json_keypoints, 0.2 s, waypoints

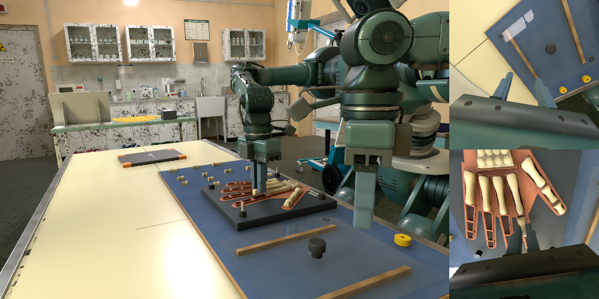R 460 42 791, 1 0 -100, -18 98 0, 10. L 488 384 869, 0 0 -100, -72 -69 0, 46. Base. Camera 783 657 1034, -35 -91 -21, -93 37 -4
{"right": {"points": [459.5, 41.7, 911.4, 463.1, 27.0, 791.4, 457.7, 56.9, 791.4]}, "left": {"points": [487.5, 384.5, 988.7, 464.1, 361.0, 868.7, 511.9, 407.0, 868.7]}, "base": [0.0, 0.0, 0.000]}

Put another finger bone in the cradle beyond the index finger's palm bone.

{"right": {"points": [459.5, 41.6, 904.4, 462.9, 27.8, 784.4, 457.8, 56.1, 784.4]}}
